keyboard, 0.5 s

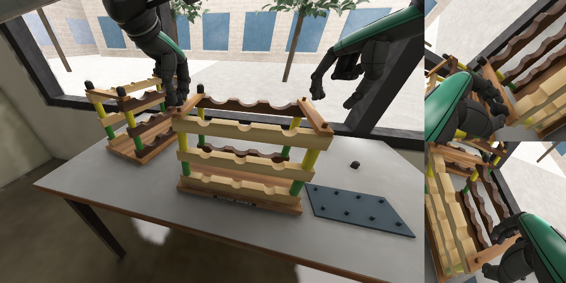R 240 93 294, 1 100 1, -45 0 89, 41, tips 14 19 125, 24 75 125, 6 74 125, -10 40 66, -21 39 60. L -85 115 366, 0 100 0, -31 0 -95, 17, tips 15 -31 124, 25 -62 125, 6 -64 125, -10 -43 56, -22 -42 51. Base. Head -1 20. Camera 1205, 0 56 83, 100 0 0

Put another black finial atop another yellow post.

L> f7 w1 j1 x15
